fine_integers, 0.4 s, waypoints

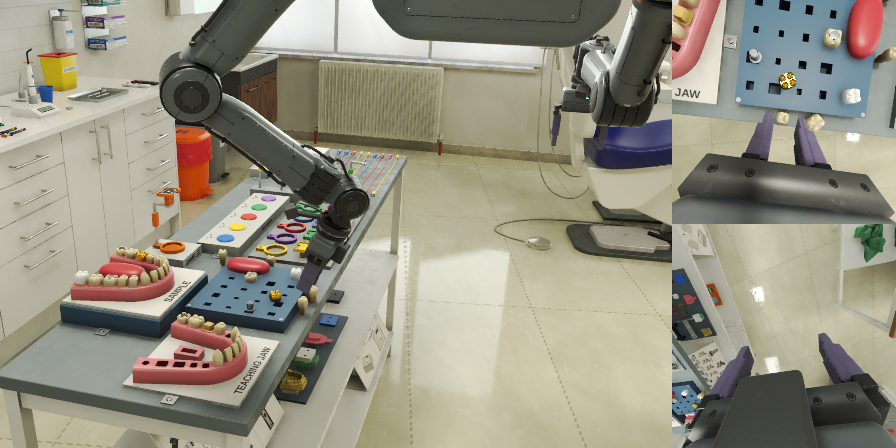R 605 -213 305, 0 0 -100, 0 -100 0, 94. L 157 312 76, 2 37 -93, 100 -6 0, 32. Base. Camera -1032 -28 690, 91 22 -37, 24 -97 3
60525,-21267,30483,-31416,0,0,9400,15745,31182,7587,-20752,-19523,-4002,3150,0,0,0

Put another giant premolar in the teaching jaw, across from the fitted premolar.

60523,-21269,30482,-31416,0,0,9400,15691,31995,3567,-20915,-19352,-4036,3150,3,-1,0
